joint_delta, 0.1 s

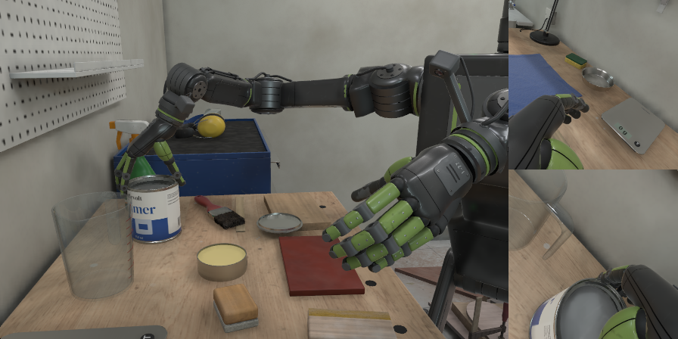R joints 59 81 -49 93 64 -80 43, 463 -539 110, -12 4 -99, 82 -56 -12, 96, tips 15 -8 124, 22 109 122, 4 109 125, -12 106 121, -28 102 104. L joints 89 30 -88 112 34 -58 136, 536 -57 188, 24 -78 -58, -95 -31 1, 96, tips 15 23 117, 22 -115 118, 4 -117 119, -13 -116 116, -28 -112 97. Torso joints 410. Camera 941 160 370, -72 -64 -27, -66 75 -1

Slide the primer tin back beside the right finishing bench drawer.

R498497501464501513473491t499537503i498485504m500490502r500497501l500500500 L501498500499501500500500t500500500i500500500m500499500r500500500l500499499
